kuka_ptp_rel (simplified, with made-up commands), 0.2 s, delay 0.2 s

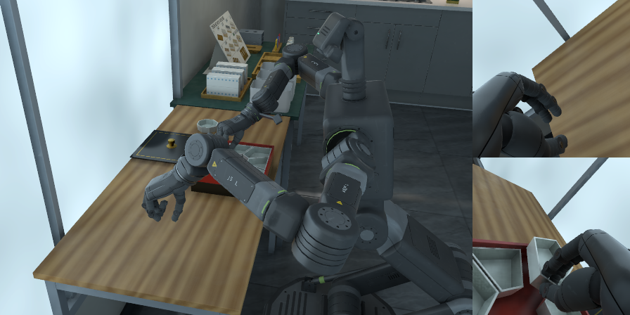R joints 111 57 -111 138 30 -36 66, 431 -65 101, 27 27 -92, 62 68 38, 0, tips 15 41 124, 23 54 126, 7 54 125, -10 42 56, -22 42 51. L joints 138 84 -114 120 78 -70 38, 466 373 166, 0 0 -100, -100 0 0, 23, tips 16 -28 125, 24 -66 125, 6 -66 125, -10 -41 66, -21 -39 59. Torso joints 171. Base. Camera 146 1173 797, 17 -86 -49, -98 -21 2

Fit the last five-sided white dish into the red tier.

R: PTP_REL {A1 -2.41, A2 -0.23, A3 0.35, A4 -0.59, A5 -2.43, A6 0.04, A7 0.53}
R: GRIP(0.4)
L: GRIP(22.7)
